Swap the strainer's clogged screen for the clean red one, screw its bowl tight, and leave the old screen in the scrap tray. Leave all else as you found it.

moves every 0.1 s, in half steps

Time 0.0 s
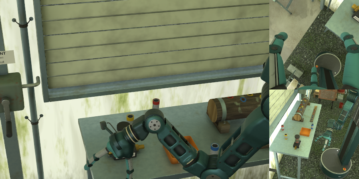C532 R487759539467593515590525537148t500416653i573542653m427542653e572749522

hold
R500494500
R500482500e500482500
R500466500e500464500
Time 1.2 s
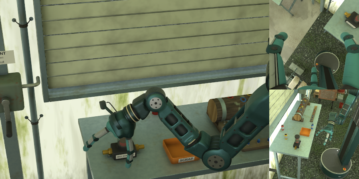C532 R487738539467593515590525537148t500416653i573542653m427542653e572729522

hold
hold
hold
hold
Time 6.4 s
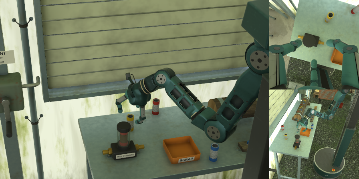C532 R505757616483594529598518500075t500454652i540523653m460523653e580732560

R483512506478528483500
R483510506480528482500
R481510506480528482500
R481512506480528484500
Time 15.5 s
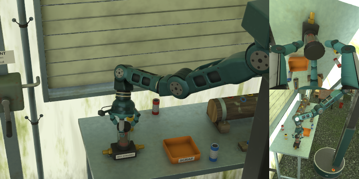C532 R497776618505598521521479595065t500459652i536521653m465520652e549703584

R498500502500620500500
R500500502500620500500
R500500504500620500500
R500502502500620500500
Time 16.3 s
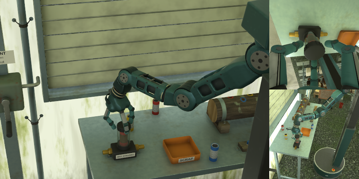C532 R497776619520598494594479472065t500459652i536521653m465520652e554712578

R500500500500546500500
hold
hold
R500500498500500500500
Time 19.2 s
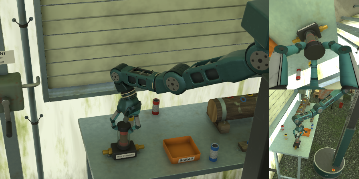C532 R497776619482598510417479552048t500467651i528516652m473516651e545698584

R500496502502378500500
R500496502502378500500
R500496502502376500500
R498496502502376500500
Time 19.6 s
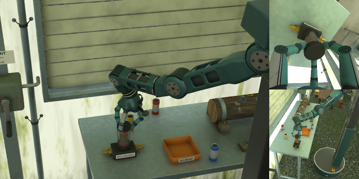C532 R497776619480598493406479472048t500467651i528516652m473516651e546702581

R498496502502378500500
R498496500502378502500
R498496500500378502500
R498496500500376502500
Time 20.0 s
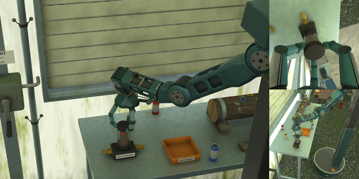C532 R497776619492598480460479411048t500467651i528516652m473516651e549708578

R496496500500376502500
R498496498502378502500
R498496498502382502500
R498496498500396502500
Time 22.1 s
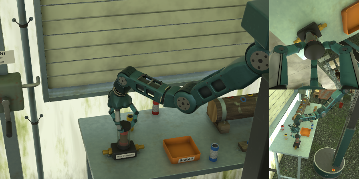C532 R497775619515598486571479433051t500466652i530517653m471517652e554713576

R502498500500502500500t500499499i501500499m499500499
R502502498498506500500t500497500i501501500m499500500
R502502500498520500500t500494500i504503500m495503500
R502502500500540500500t500495501
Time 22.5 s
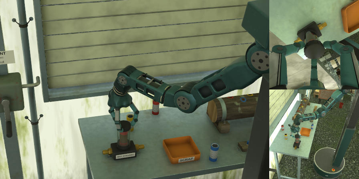C532 R497775619514598485567479429057t500462651i532519652m469518652e554712577

R504502500500566500500t500497501
R504500498500594500500
R504500500500612498500
R504500500500620500500
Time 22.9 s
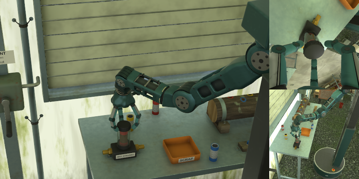C532 R497775619503598479515479403064t500459652i535520652m465520652e552711576

R502500500500622500500
R502500498500622500500
R500498498500620500500
R502500498500620500500
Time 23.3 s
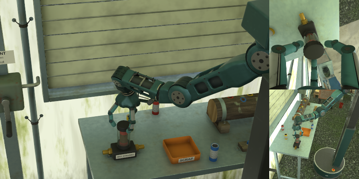C532 R497775619486598484437479425064t500459652i535520652m465520652e549707578

R502498498500620500500
R502500498500620500500
R500500496500620500500
R500498498498622500500
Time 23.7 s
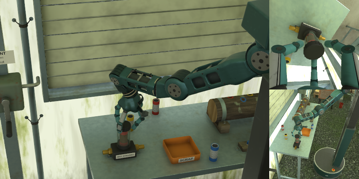C532 R497775618479598498403479487064t500459652i535520652m465520652e546702581

R500498498498622500500
R500498500500620500500
R498500498500620500500
R498500498500620500500
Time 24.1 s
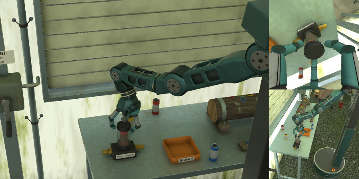C532 R497775618486598516434479572064t500459652i535520652m465520652e546700584

R498500500500622500500
R498500500500622500500
R498500500498620502500
R498500500500620502500
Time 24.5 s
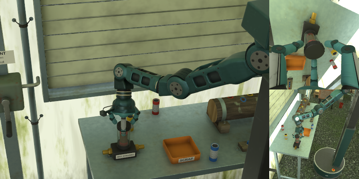C532 R497775618501598522500478598064t500459652i535520652m465520652e549703583

R498500502500620500500
R498500502500622500500
R498500502500620502500
R500502502500620500500
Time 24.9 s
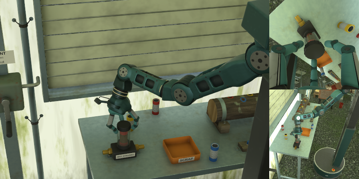C532 R497775618516598514574479564064t500459652i535520652m465520652e553709581

R500500504500620500500
R500500504500620500500
R500500502502610502500
R500500500502592500500
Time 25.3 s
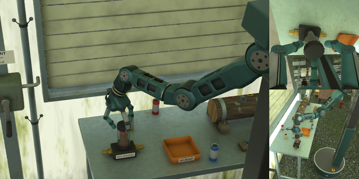C532 R497775619521598497597479488064t500459652i535520652m465520652e554712578

R500498500500564500500
R500500500500532500500
hold
hold
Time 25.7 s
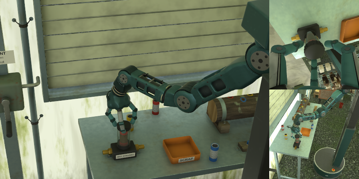C532 R497775619518598490586479453064t500459652i535520652m465520652e554713577

hold
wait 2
R502502498
hold
hold
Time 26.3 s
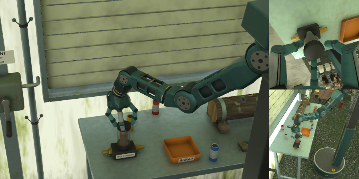C532 R497775619518598490586479453064t500459652i535520652m465520652e555713577

R500500500
hold
Rt500503500i498499500m502499500
Rt500505500i496498500m504498500
Rt500505500
R498500500t500505500i496498500m504498500
Rt500499500i496498500m503498500
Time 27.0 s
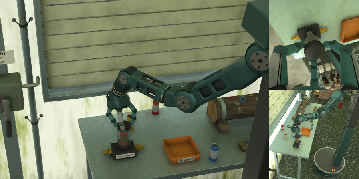C532 R497775619518598490586479453055t500464653i531518652m469518652e555713577

Rt500499500i496498500m503498501
R502502498500496500500i500500499m503498501
R500502498500476500500m504498500
R500502498500450500500t500509497i488493496m510494496
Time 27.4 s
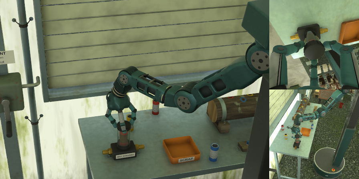C532 R497776618519598491588479458054t500463653i531518652m471517653e555713577

R500500498500418500500t500527490i468481484m529483484
R500498498500394500500t500540479i453473467m544475466
R500498498500382500500t500542477i451472461m546473461
R500498498500378500500
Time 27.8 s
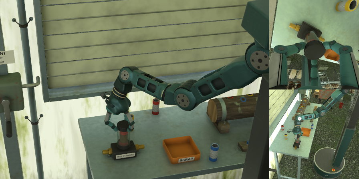C532 R497776618520598508592479532048t500467651i529517651m474515651e554712579

R500496498500378500500i451472461
R500496498498378500500t500540478
R500496498498378498500
R500496498500378498500
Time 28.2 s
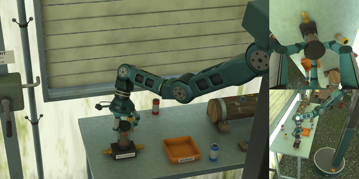C532 R498776618507598519536479591048t500467651i529517651m474515651e551707582

R500496498502378498500
R500496498500378500500
R500496498500376498500
R500496498502376498500
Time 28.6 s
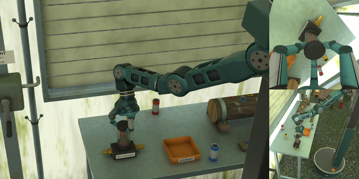C532 R498776619490598518455479587048t500467651i529517651m474515651e547701584

R500496498502378498500
R500496498502378500500
R500496498502378500500
R500496498502376500500
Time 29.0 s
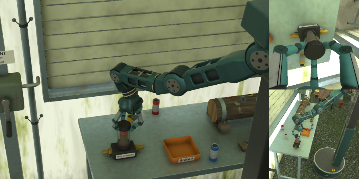C532 R498775619480598506408479534048t500467651i529517651m474515651e545700583

R500496498502376498500
R500496498502376500500
R500496498502378500500
R500496498502378502500
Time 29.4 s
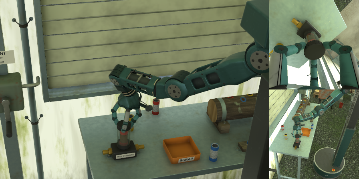C532 R497775619483598487420479444048t500467651i529517651m474515651e546703580

R500496496502376502500
R500496496502376502500i451473460m546475462
R500496496502376502500i451473460m546475462
R500496496500378502500i451473460m546475462
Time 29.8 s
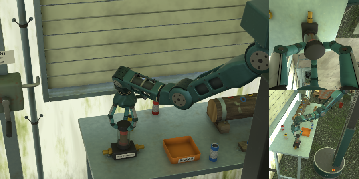C532 R497775619498598479490479403048t500467651i529517651m474515651e550709577

R500496496500378502500i451473460m546475462
R500496498500380502500i451473460m546475462
R500496498500396502500i451473460m546475462
R500496498500420502500i451473460m546475462
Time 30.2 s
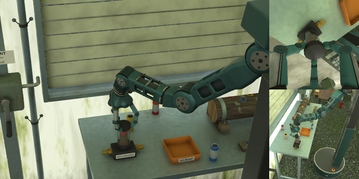C532 R497775618513598484561479423048t500467651i529517651m474515651e554712576

R502496500500454502500i450473460m546475462
R502496502500482500500i450473460m546475462
Ri450473460m546475462
Ri450473460m546475462
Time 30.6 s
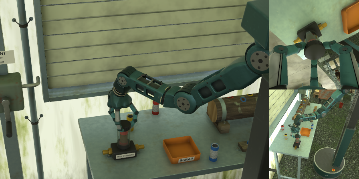C532 R497775618515598486571480432048t500467651i529517651m474515651e554713576

Rt500531486i459478474m538480475
Rt500511497i484491495m515492495
R502494502t500499500i500500501m500500501
R502496502t500499500i501500500m499500500
Rt500499499i501501499m499501499
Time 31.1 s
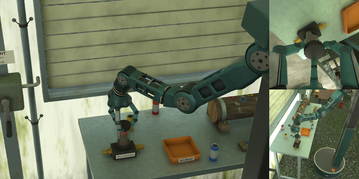C532 R497775619515598486571479432053t500464652i531518653m471516653e554713576

R502500500500504500500t500499500i501501499m499500499
R502500500500510500500t500496500i503502500m496502499
R502500500500528500500t500494501m493504500
R502500500500552500500t500494501i503502501m493504500
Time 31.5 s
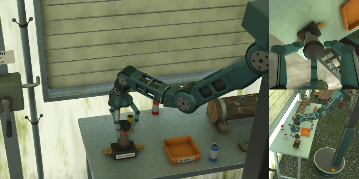C532 R497775619513598484561479423062t500460652i534519652m467519652e554713576

R502500500500582500500t500498501m496502501
R502500500500606500500
R502500500500618500500
R502500500500620500500t500501500
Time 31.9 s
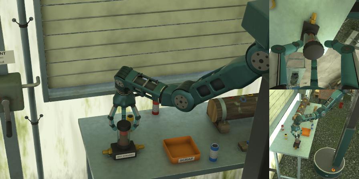C532 R497775619501598479504479402065t500459652i535520653m464521653e552711576

R502500500500620500500
R502500500500622500500
R502498498500622500500
R502498498500620500500
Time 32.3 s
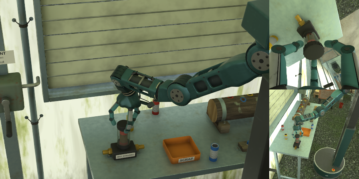C532 R497775619483598487422479441065t500459652i535520653m464521653e548706578

R502500496500620500500
R500500498500620500500
R500500498500620500500
R500498498500620500500
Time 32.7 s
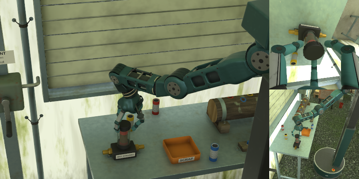C532 R497775618479598504404479518065t500459652i535520653m464521653e545701581

R500498498498622500500
R500500498498622500500
R498500498500620500500
R498500498500620500500
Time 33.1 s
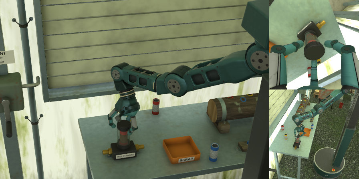C532 R497775618489598519450479584065t500459652i535520653m464521653e546700584

R498500500500622500500
R498500500498622500500
R498500502500620502500
R498500502500620502500
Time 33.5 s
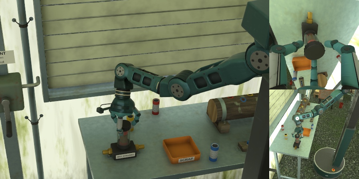C532 R497775618507598520531479593065t500459652i535520653m464521653e549704583

R500500502496620504500
R500498502491620507500
R504498504491620511500
R504496504492622515500
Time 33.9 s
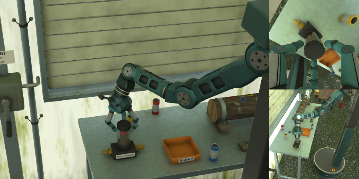C532 R497774619513599505591486539065t500459652i535520653m464521653e555711581

R504496500496620518500
R504498498500618518500
R502498496502602516500
R500498498505578513500
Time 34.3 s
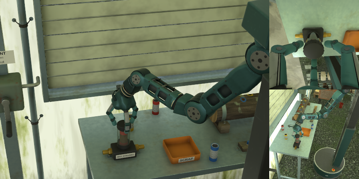C532 R497774618502600499593498464065t500459652i535520653m464521653e564721573

R498498500503546506500
hold
hold
hold
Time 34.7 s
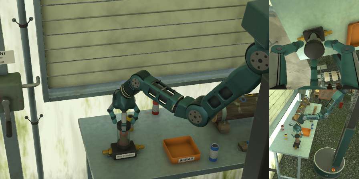C532 R497774619500600500588500452065t500459652i535520653m464521653e565722570

Rt500505500i495497500m505497500
hold
Rt500505500m505497500
R500502500t500505500i495497500m505497500
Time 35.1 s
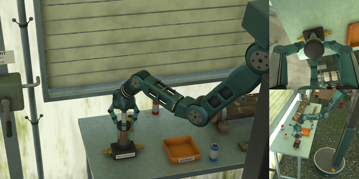C532 R497774618500600500588500452055t500464652i531518653m469518653e565722570

Rt500505500i495497500m505497500
R500502500500496500500t500501500i499500500m505497500
R500502500500480500500t500508497i489494496m511494496
R500502500500458500500t500525489i468482483m530482483
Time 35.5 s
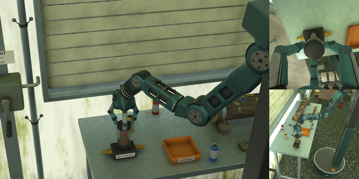C532 R497774618500600500592500460050t500466652i529517653m472516653e565722571

R502500500498430500500t500539479i454473465m545474466
R502498502498410500500t500542475i451471459m548473460
R502496502500400500500
R502496502500396500500t500541476
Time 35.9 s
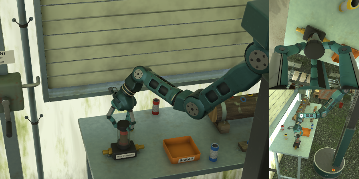C532 R497774618501600500599499512047t500468651i528516652m473515652e564719576

R500494502500396500500
R500494502498400500500
R500492502498412502500
R500494500498430500500
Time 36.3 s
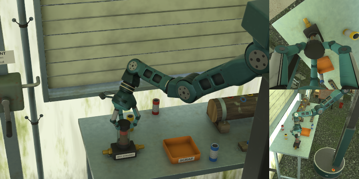C532 R497773619500600500564500576047t500468651i528516652m473515652e557709586

R500498498500460500500
R500498498
hold
hold
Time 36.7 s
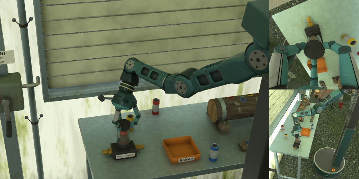C532 R497773618500600500555500583047t500468651i528516652m473515652e554705588

hold
hold
R500500502
hold
R500498502
